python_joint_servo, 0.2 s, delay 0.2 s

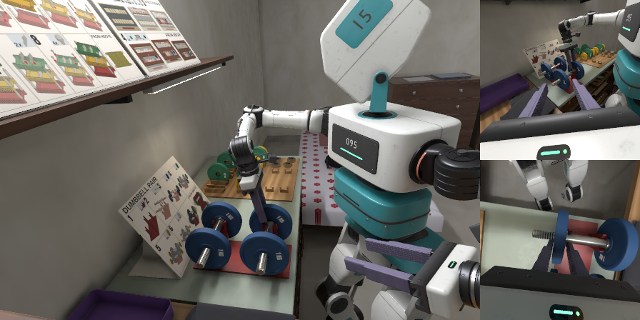R joints 96 39 -95 107 106 -86 96, 389 -125 136, -18 10 -98, 49 87 0, 36. L joints 80 116 -87 123 -16 60 -87, 325 285 285, 36 -88 -30, -93 -38 0, 64. Torso joints 352. Base. Camera 638 640 695, -22 -89 -40, -96 28 -10
right.servo_j([1.673, 0.676, -1.658, 1.863, 1.846, -1.504, 1.684])
right.gripper.move(0.036)
left.servo_j([1.404, 2.026, -1.510, 2.144, -0.277, 1.053, -1.525])
left.gripper.move(0.064)
torso.move(0.352)
base.move(0.000, 0.000, 0.000)

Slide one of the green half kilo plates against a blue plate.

right.servo_j([1.719, 0.683, -1.618, 1.837, 1.900, -1.569, 1.663])
right.gripper.move(0.076)
left.servo_j([1.404, 2.026, -1.509, 2.144, -0.277, 1.053, -1.524])
